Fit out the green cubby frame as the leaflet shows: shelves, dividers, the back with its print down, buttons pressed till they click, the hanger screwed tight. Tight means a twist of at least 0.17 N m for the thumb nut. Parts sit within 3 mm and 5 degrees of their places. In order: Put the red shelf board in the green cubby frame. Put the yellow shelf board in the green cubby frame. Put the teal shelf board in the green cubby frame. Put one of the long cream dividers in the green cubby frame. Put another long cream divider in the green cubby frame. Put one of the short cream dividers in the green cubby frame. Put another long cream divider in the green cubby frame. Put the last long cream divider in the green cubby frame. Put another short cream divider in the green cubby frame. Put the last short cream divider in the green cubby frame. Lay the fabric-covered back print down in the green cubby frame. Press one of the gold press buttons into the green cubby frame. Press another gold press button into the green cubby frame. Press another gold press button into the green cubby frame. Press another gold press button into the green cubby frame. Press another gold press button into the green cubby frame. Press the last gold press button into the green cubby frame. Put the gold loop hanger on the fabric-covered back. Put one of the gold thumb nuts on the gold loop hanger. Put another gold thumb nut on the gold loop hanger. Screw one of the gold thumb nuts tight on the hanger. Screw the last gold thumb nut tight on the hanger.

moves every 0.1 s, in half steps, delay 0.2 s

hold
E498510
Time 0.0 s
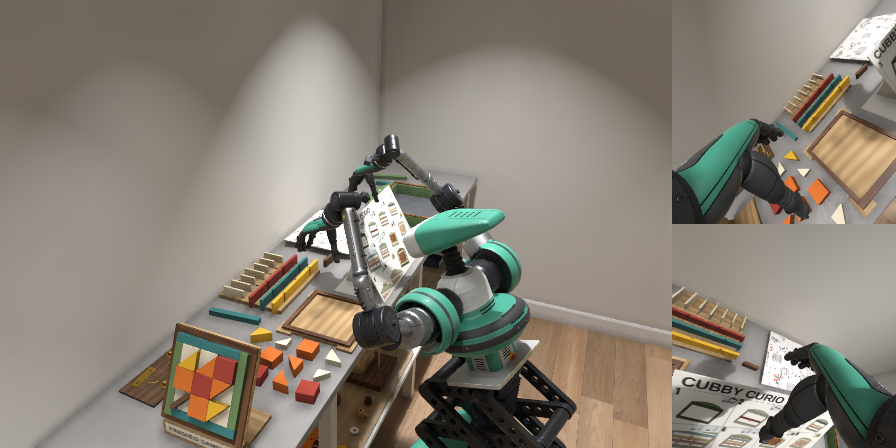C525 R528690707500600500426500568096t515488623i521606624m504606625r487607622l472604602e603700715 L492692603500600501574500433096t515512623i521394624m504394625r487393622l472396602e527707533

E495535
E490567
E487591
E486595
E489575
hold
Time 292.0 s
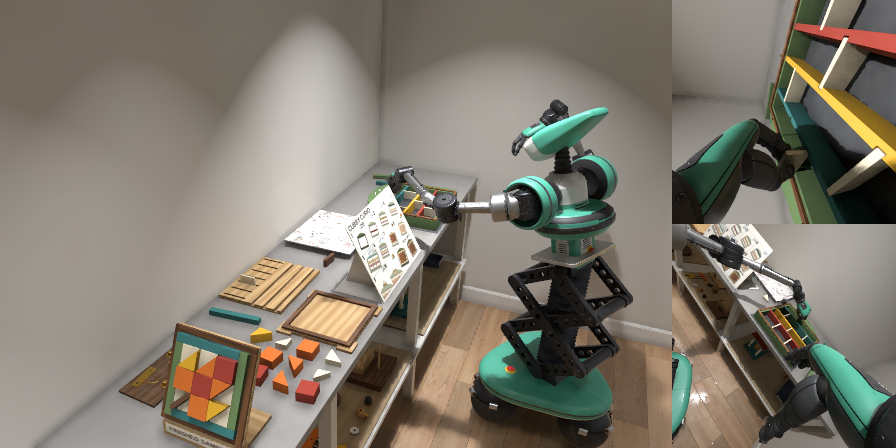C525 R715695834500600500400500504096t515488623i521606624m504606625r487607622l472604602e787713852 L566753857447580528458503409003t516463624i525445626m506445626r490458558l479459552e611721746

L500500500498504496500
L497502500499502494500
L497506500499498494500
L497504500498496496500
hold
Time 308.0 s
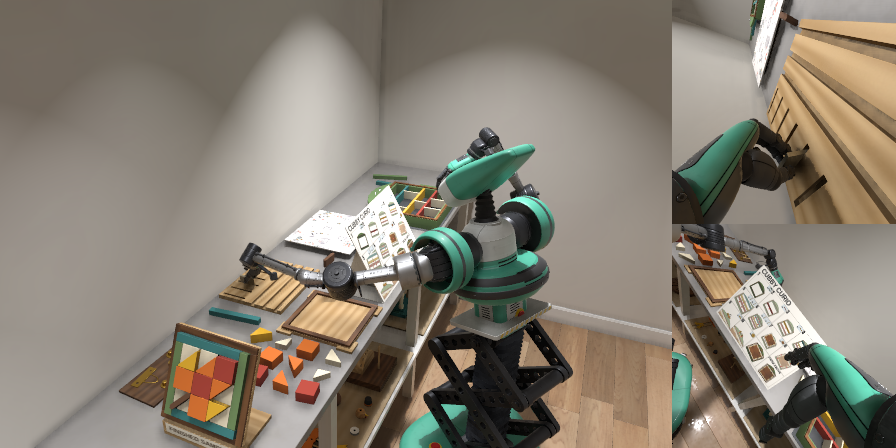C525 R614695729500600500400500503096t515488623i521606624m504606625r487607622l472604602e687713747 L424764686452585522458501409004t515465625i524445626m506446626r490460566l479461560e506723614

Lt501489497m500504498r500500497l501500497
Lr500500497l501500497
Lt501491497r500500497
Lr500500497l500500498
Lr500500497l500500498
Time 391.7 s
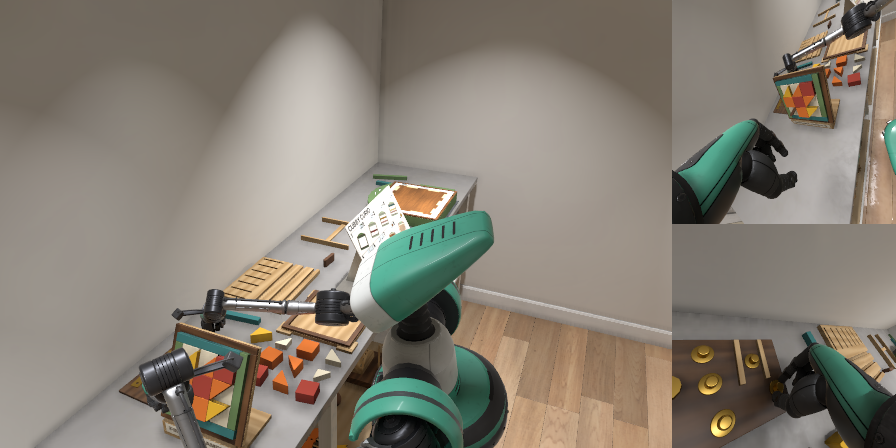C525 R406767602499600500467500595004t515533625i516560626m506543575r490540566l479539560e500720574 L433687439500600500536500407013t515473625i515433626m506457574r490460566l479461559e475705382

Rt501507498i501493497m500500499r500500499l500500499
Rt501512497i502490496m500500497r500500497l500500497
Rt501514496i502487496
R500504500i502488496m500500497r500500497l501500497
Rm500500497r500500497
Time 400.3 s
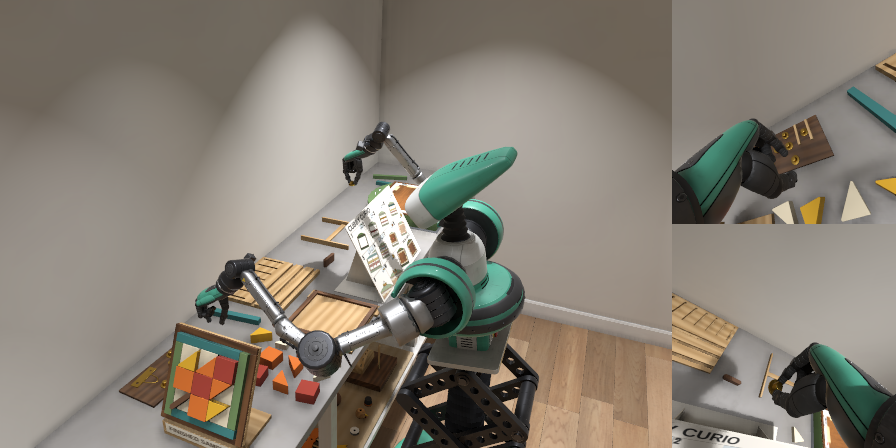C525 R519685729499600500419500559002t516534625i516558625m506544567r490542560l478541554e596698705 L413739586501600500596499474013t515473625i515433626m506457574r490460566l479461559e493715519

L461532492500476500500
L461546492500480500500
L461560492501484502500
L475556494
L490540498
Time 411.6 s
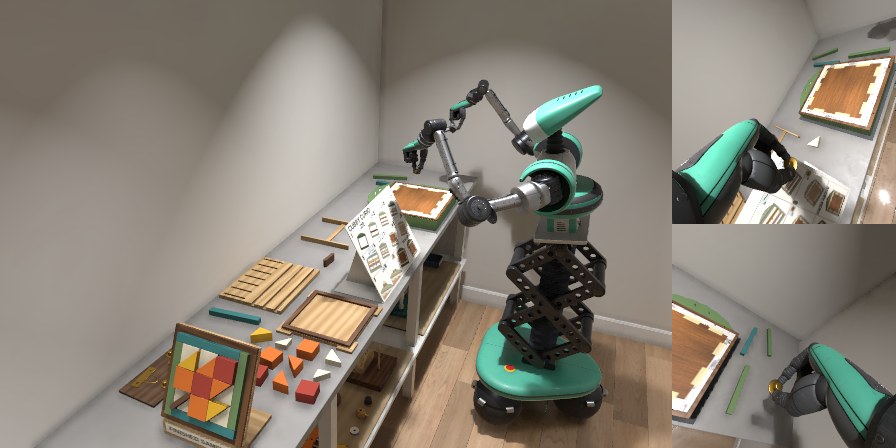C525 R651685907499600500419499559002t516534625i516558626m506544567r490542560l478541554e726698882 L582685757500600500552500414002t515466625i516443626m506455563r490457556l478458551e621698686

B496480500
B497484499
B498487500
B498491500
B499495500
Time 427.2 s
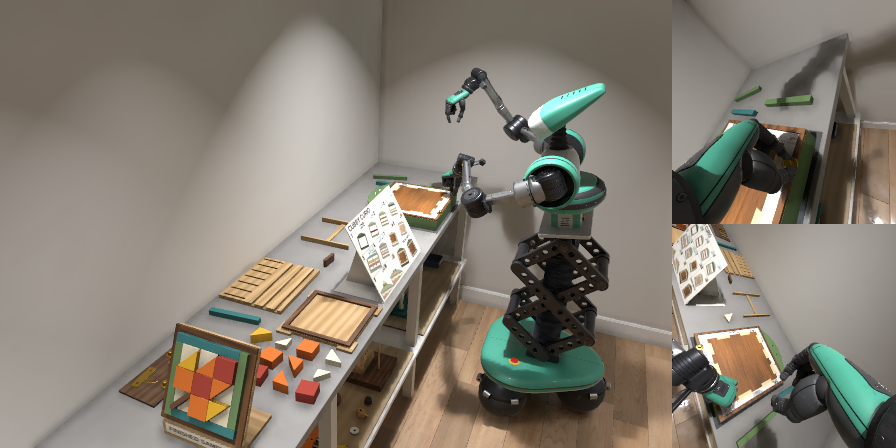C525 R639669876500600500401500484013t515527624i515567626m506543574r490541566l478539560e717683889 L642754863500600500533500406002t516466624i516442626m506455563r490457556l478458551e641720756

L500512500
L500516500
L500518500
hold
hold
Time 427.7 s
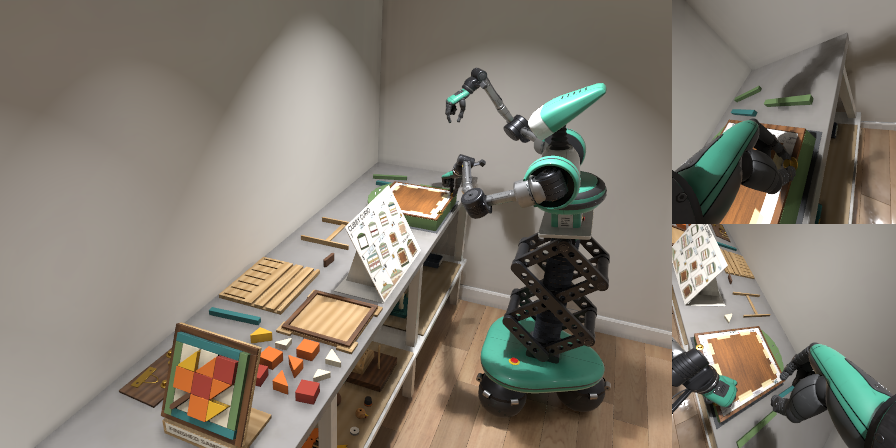C525 R639669875500600500401500484013t515527624i515567626m506543574r490541566l478539560e717683889 L643755863500600501533501406002t515466624i516443626m506455563r490457556l478458551e642721756

L499500503500500500500
hold
hold
L500502500
hold
L500500500
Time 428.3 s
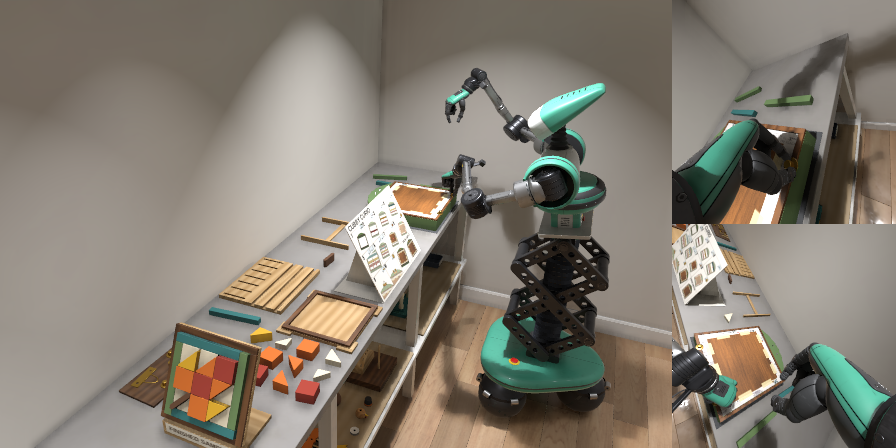C525 R639669875500600500401500484013t515527624i515567626m506543574r490541566l478539560e717683889 L642755863500600501533501406003t515467624i516444626m506455563r490457556l478458551e642721756

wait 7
Lt500487497i501510497
L500506500t500494499i500505499
L499514498498500501500t500501500i501500500
L499516498i500499500
Lt500502500i500498500
L499516498497500499500t500503500i500497500
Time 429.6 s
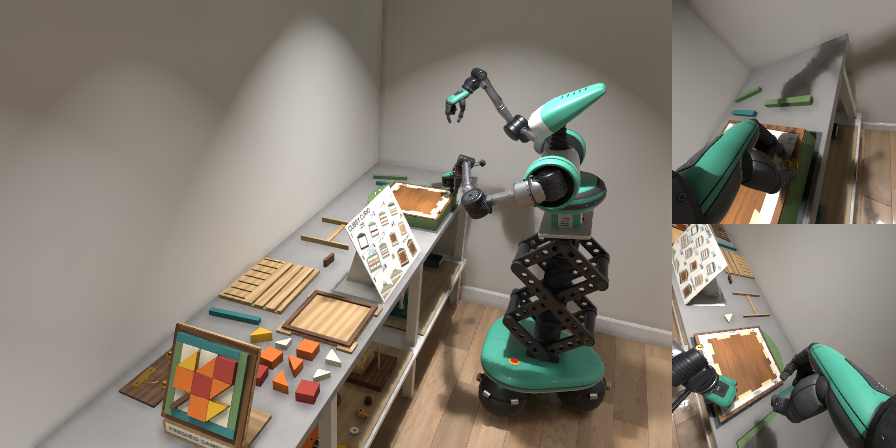C525 R639669875500600500401500484013t515527624i515567626m506543574r490541566l478539560e717683889 L643755863500600501533501405003t515467625i516443626m506455562r490457556l478458551e642721755

Lt500504500i499495500
Lt500509500i499487500m500501505r500502504l500502504
L501514497t500509500i499486500m500501504r500501504l500501503
Lt500508500i499485501m500501507r500502507l501502506
Lt500499500i498486502
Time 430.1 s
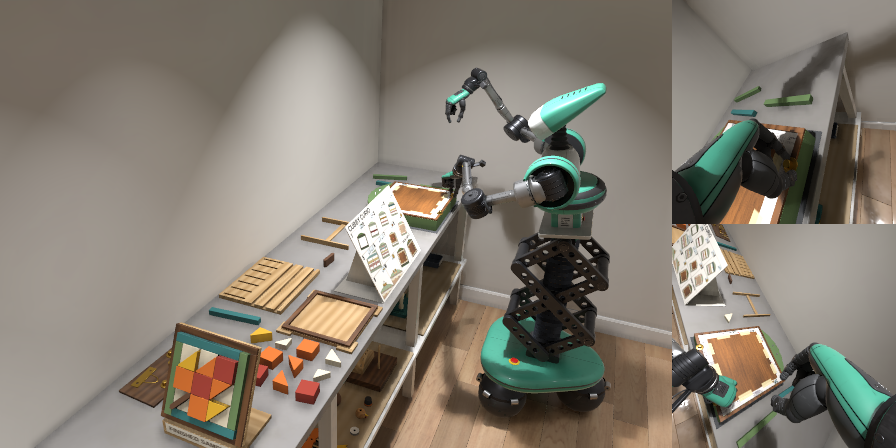C525 R639669875500600500401500484013t515527624i515567626m506543574r490541566l478539560e717683890 L642755863499600501533501405011t515474624i516441624m506456565r490458558l478460553e642721756

L498508501t500496500i498487502m500499504r500500503l500500503
L498506501t500495500i498488502m500500502r500500502l500500502
L498504501i498488502m500500502r500500502l500500502
L498502501m500500502
L498500501m500500502r500500501
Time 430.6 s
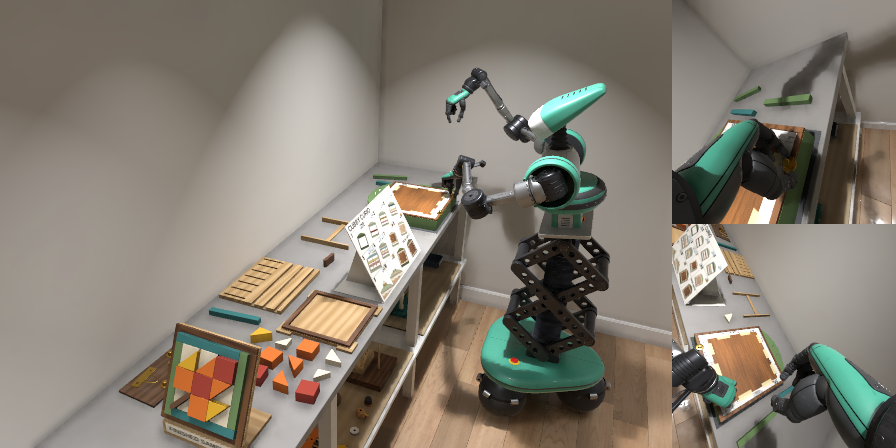C525 R639669875500600500401500484013t515527624i515567626m506543574r490541566l478539560e717683889 L643755863500600501532501405015t515474624i515432624m506456572r490459564l478461558e642721755

L498498501i499496501m500500502
L500486500i499499501
L499468498i499502501
L495446489i501507500
L489432477i501508499
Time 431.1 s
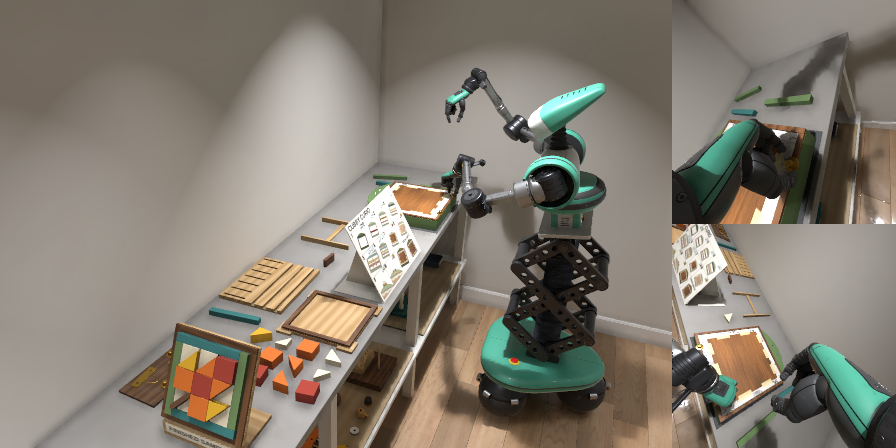C525 R639669876500600500401500484013t515527624i515567626m506543574r490541566l478539560e717683889 L642753863500600500533500405018t515473624i514424626m507456574r490459566l478461559e642721756

L474430455500498500500i501506499
L462438434500496500500
L452444419500494500500
L451446411497494499500i500501500e466484430
L448446410497494499500e468480429
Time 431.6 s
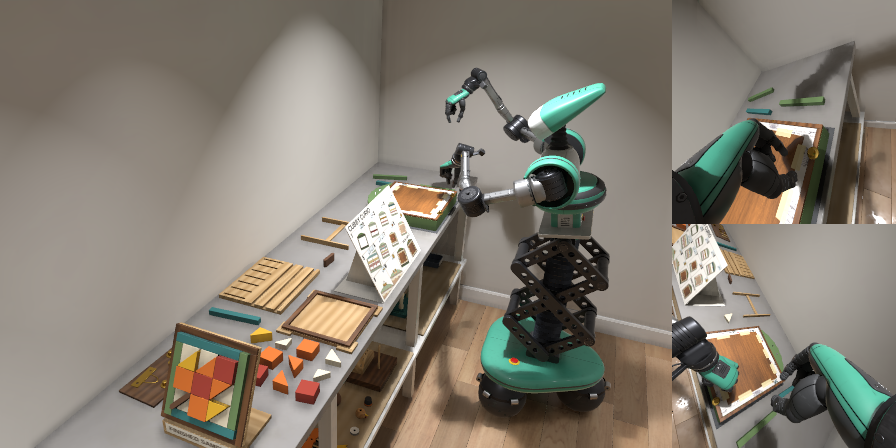C525 R639669876500600500401500484013t515527624i515567626m506543574r490541566l478539560e717683889 L637738852499600501534501406014t515473624i515432626m507456574r490459566l478461559e637717750

L448446410
L448446410498496501500
L448446410500494500500
L448446410499494498500
L450446409497494499500
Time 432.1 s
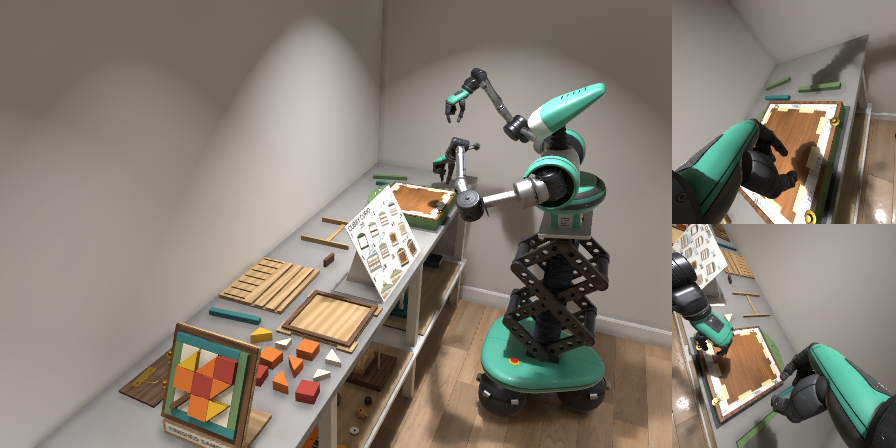C525 R639669876500600500401500484013t515527624i515567626m506543574r490541566l478539560e717683890 L624724830499600500539501408013t515473624i515433626m507456574r490459566l478461559e630713732

L448446410497494499500
L448446410
L448446410500496500500
L449446411500494500500
L449448411498494501500
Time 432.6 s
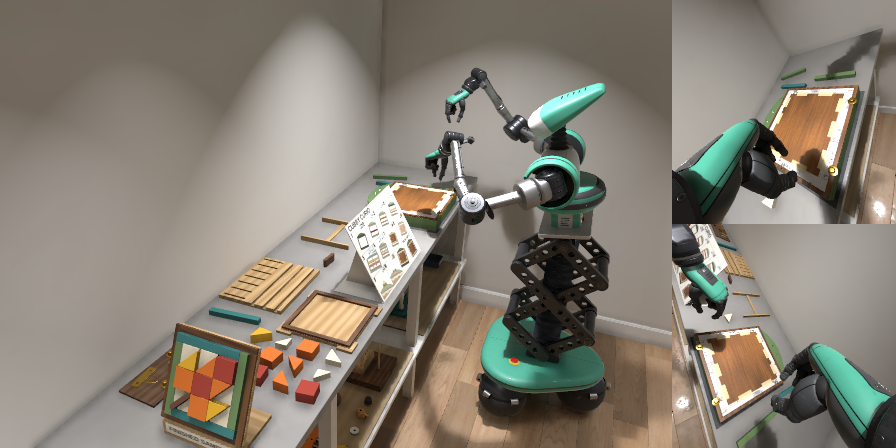C525 R639669876500600500401500484013t515527624i515567626m506543574r490541566l478539560e717683889 L611711807500600500543500410013t515473624i515433626m507456574r490459566l478461559e628709715

L449446411497494499500e505470446
L451446411
L451446411500494500500
L451450412500494500500
L452450419500494500500
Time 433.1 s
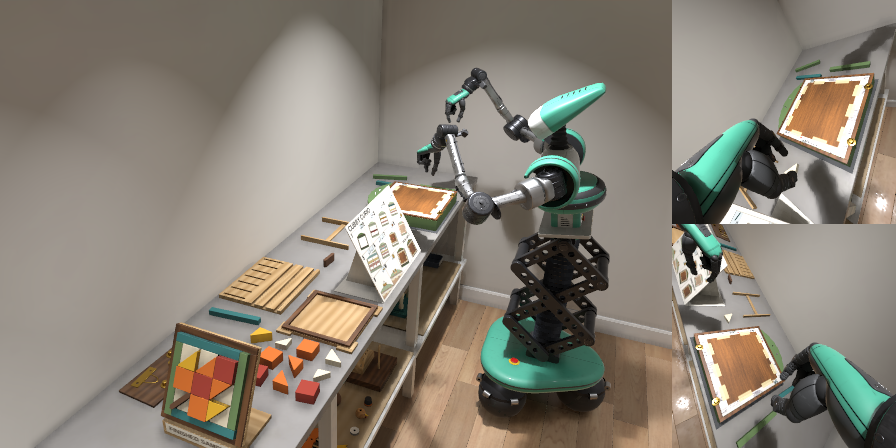C525 R639669876500600500401500484013t515527624i515567626m506543574r490541566l478539560e717683889 L598697784500600500547500412013t515473624i515433626m507456574r490459566l478461559e629702702

L462460434
L474472455
L486484476498498501500
hold
hold
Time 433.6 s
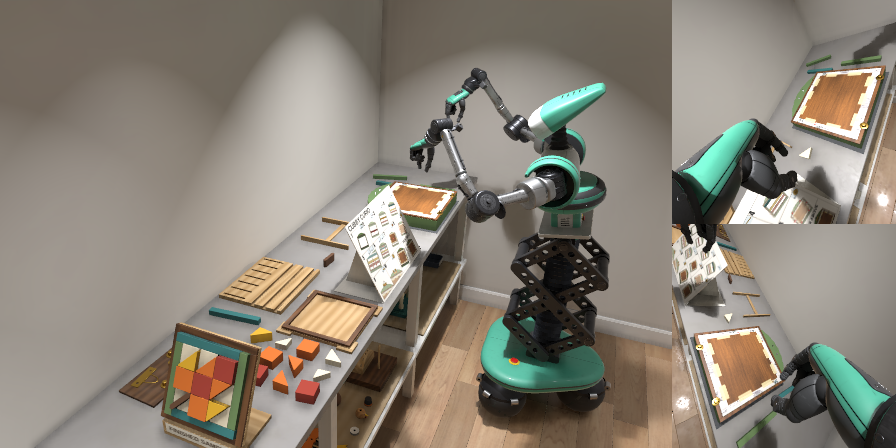C525 R639669875500600500401500484013t515527624i515567626m506543574r490541566l478539560e717683890 L589687767500600500550500413013t515473624i515433626m507456574r490459566l478461559e631697694

hold
hold
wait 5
B501503500
B502509500
B503515500
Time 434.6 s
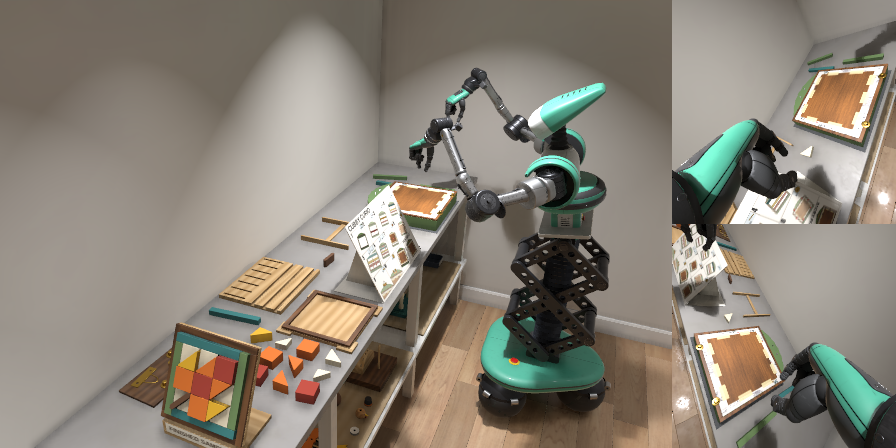C525 R639669875500600500401500484013t515527624i515567626m506543574r490541566l478539560e717683889 L588687767500600500551500414013t515473624i515433626m507456574r490459566l478461559e631697694

B504521500
B506526500
B507532500
B508537500
B509542499
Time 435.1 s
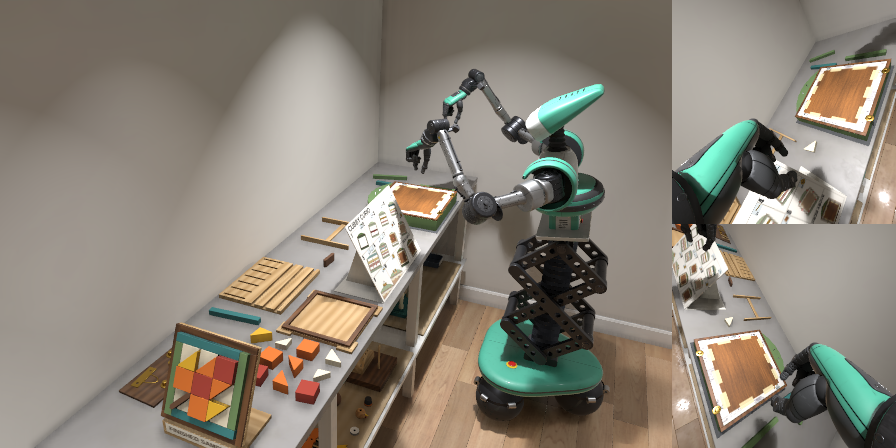C525 R634669869500600500401500484013t515527624i515567626m506543574r490541566l478539560e712683883 L583687760499600499551500414013t515473624i515433626m507456574r490459566l478461559e625697688

B511547499
B512552500
B512556500
B513560500
B514564499
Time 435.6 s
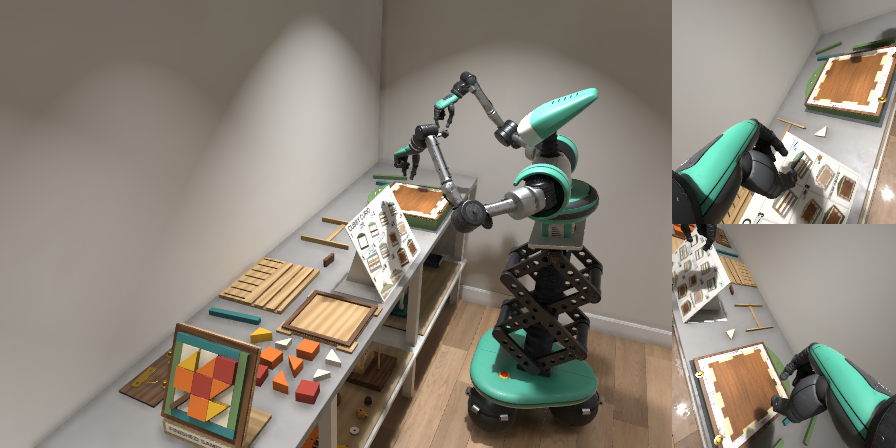C525 R621669851500600500401500484013t515527624i515567626m506543574r490541566l478539560e698683865 L570687743499600499551500414013t515473624i515433626m507456574r490459566l478461559e612697670

B515567500
B515570500
B516572500
B516574499
B517576499
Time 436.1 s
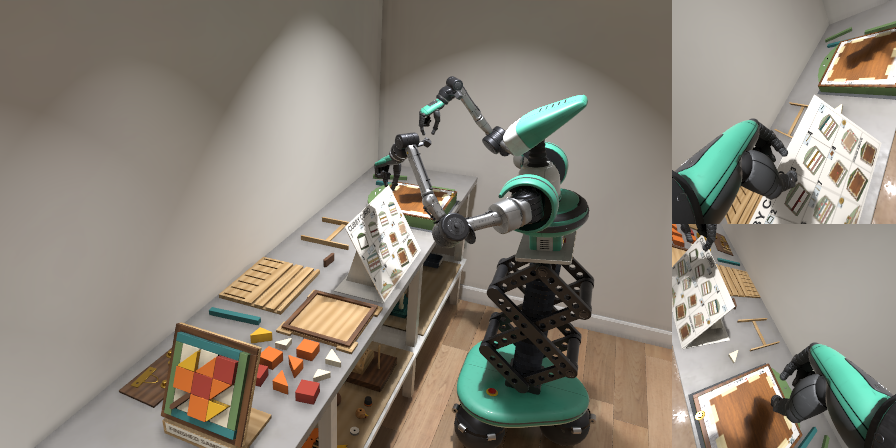C525 R600669825500600500401500484013t515527624i515567626m506543574r490541566l478539560e678683838 L549687716500600500551500414013t515473624i515433626m507456574r490459566l478461559e591697643

B517577499
B517578500
B517578500
B517578500
B517577499
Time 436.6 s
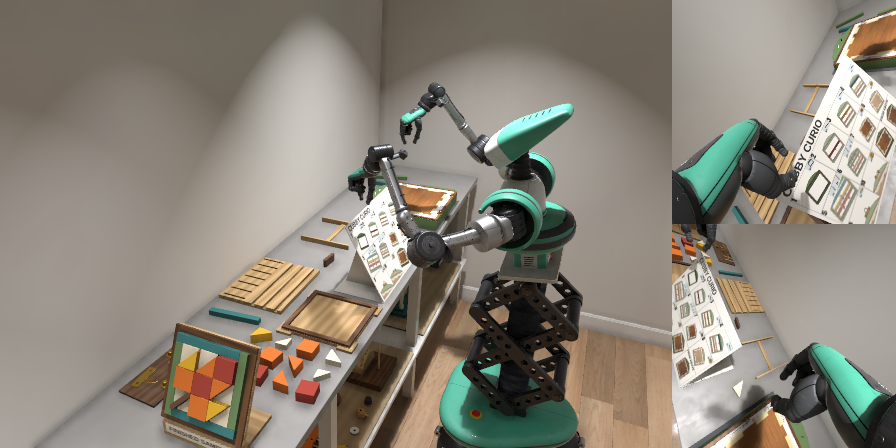C525 R576669794500600500401500484013t515527624i515567626m506543574r490541566l478539560e654683807 L525687685500600500551500414013t515473624i515433626m507456574r490459566l478461559e567697612

B516576500
B516574499
B516572500
B516570499
B515568500
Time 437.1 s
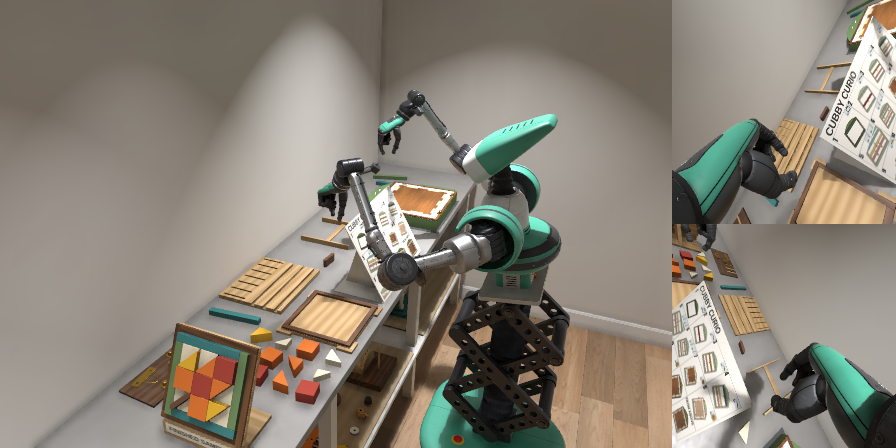C525 R552669762500600500401500484013t515527624i515567626m506543574r490541566l478539560e630683776 L501687654500600500551500414013t515473624i515433626m507456574r490459566l478461559e543697581

B514564500
L503498501 B513560500
B512556500
B511553500
B511548500
